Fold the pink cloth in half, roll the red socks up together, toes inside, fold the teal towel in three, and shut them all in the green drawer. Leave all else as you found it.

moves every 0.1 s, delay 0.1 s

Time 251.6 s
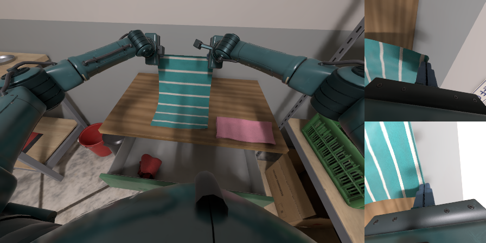C547 R526565414490548587507413548002e574538304 L472565422519548586507412548002e412545318

hold
hold
hold
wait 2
R501505501 L499506501
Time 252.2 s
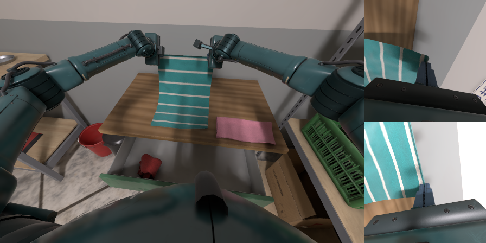C547 R526565414490548587507413548002e574538304 L472565422519548586507412548002e412545318

R502512502 L499512501
R502522503 L500522503
R502529504 L500529504
R502534505501501499500 L499535505499500500500
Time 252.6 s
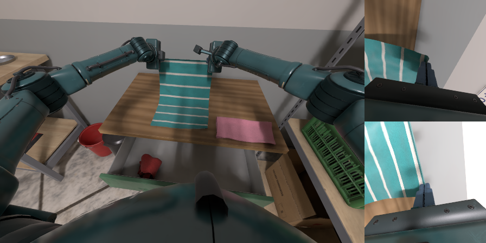C547 R526573415490548587507413548002e572542304 L472573423519548586507412548002e413549318

R502535505 L499536505
R502535504499501500500 L499535504
R502534502498500500500 L500534502498500500500
R501533496496500500500 L499532496495500501500e503506499
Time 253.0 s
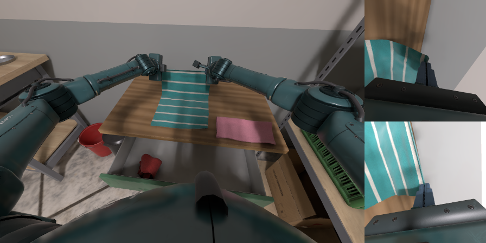C547 R526588417490548587507413549002e568549304 L473588425520550584507413549002e417555318

R500531489493501501500 L497530488493499502500
R499529482490501501500 L496529482491499502500
R499528478488501501500 L495529478488500502500
R498529476488501502500 L495527476488500502500
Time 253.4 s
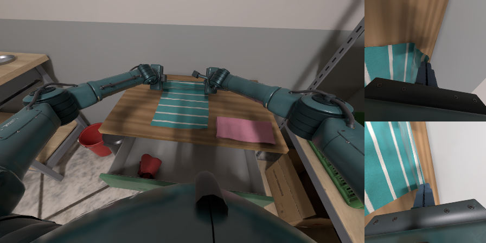C547 R525600410489559580509420560002e570553303 L472600418519561577509421560002e415557317

R498528476488500501500 L495526476488500502500
R498526477488500501500 L495526476488500502500
R498526477489501501500 L496525477489500502500
R498525479490501501500 L496524479490499502500
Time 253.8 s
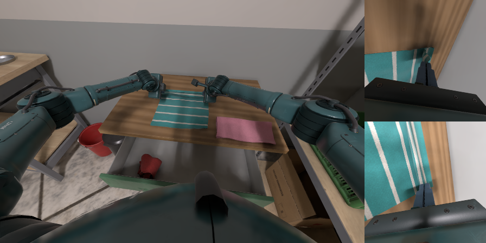C547 R524611401488571570511431572002e572556302 L470611408517573566511432572002e412559315

R499522481491500501500 L496522482491499502500
R500516486493500501500 L497516486493500501500
R500511491495500500500 L497511490495500501500
R500506495
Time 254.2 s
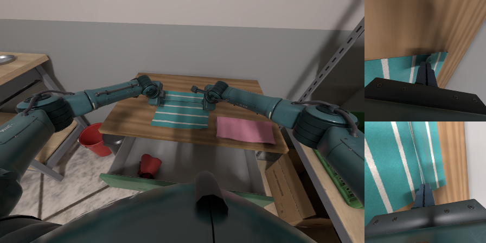C547 R523618395486577562512439578002e573558301 L469618402516579559512439579002e411560314

R501503498499501500500
L499501500
hold
R501500500499500499536 L499500500500500500536
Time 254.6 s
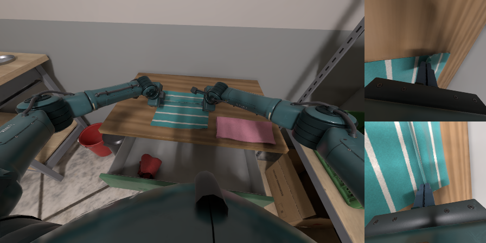C547 R523618394486577562512439579002e573558301 L469618402516580558512440579002e411560314

hold
R499500500500500500500
R499500500
hold
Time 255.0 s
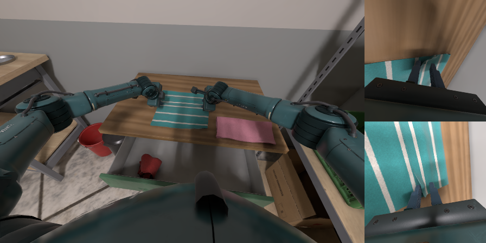C547 R523618395487578562512439579030e573558301 L469618402516579559512439579033e411560314

hold
L500504499499500500500
R499504498
R499504497 L500503498
R499504496 L500503497
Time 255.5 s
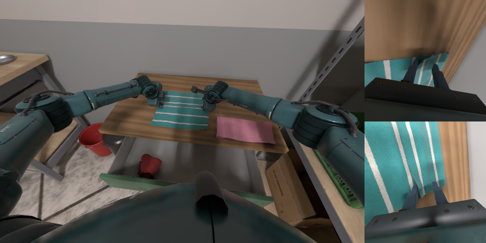C547 R523617394487577562512439579037e574558301 L469618402516579559512440579037e411560314

R499503495498500500500 L500502495499500500500
R498499492496500500500 L500498492497500500500
R497493489494500501500e505490501 L499492490494500501500
R497482485491500502500 L499481486491500501500
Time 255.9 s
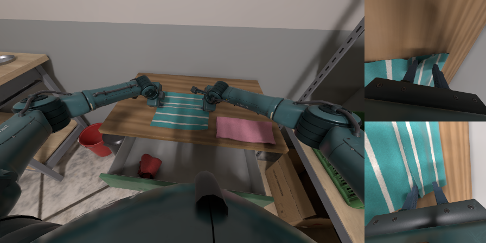C547 R523617392487580559512442581038e575556301 L469617399515581556512442581038e409559314

R497474480488500502500 L498474480489500502500
R496470472486500502500 L496470472486500503500e493478502
R496470464484500502500 L495470464484499504500e492477501
R497477456481500502500 L493477456482499506500e493483500
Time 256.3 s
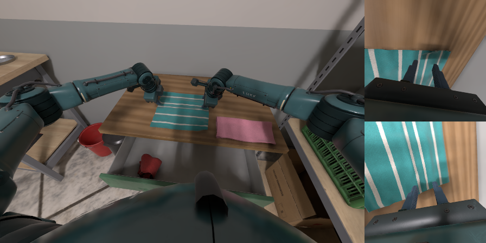C547 R522606382485588544513458590038e580548301 L467606389512590541513458590038e406550314

R496489451479501502500 L493489450479500506500e494489499
R496505451479501502500 L493504450479499506500
R497516455481500501500 L493516454482499506500
R498519466485500501500 L495519466486500504500
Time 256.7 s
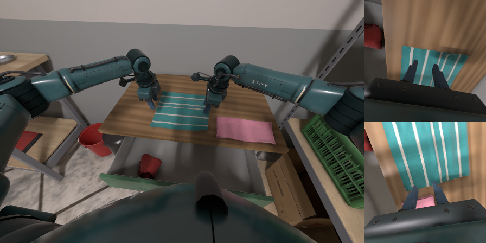C547 R521603362483597517515485598038e585547300 L464603369504599514514485598038e403548313

R498515478490500500500 L497516478491500502500
R499508490495500500500 L499509490495500501500
R500503497 L500503497498500501500
hold
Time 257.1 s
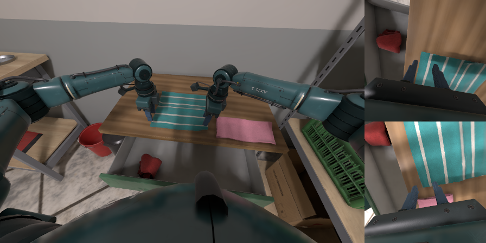C547 R520608353482598506514497599038e585549299 L463608361501600503515497599038e403550313

hold
R499504499 L500504499
R499509497 L500509497
R498516495 L500517496
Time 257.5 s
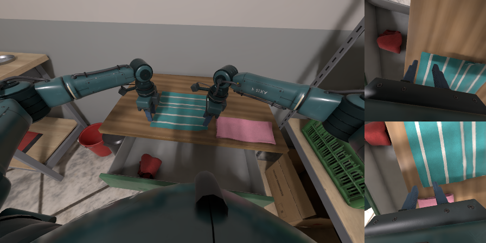C547 R520609353482598505514497599038e585550299 L463609361500600503515497599038e403551313

R498520494501501500500 L500521496501500500500
R498520495 L501521496
R499518496 L501519496
R500514499 L500515498
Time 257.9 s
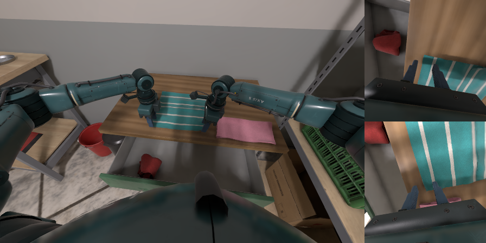C547 R519617351482598506515496599038e585554298 L464618359500600504515496599038e403555312

R500512500 L500511500
R500508500 L500507500
R500505500 L500505500
L500503500
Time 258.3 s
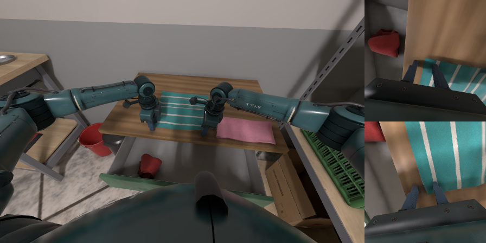C547 R519621351482598506515496599038e584555298 L463622359500600504515496599038e404556312

hold
hold
R501503501500500500462 L500502502500500500462
R501503504 L500502504
R501503506 L501502507
